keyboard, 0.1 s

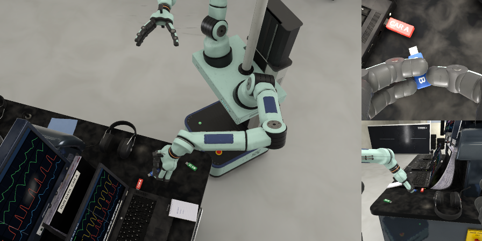R -127 1233 1130, -15 7 -99, -98 8 15, 152, tips 0 -92 177, 15 90 178, -15 90 178. L -134 1517 603, -49 86 -10, -19 1 98, 4, tips 0 17 160, 15 -2 156, -15 -17 162. Camera 2546, -1 87 50, 100 1 0

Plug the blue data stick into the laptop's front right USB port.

L> a4 s1 q4 x4
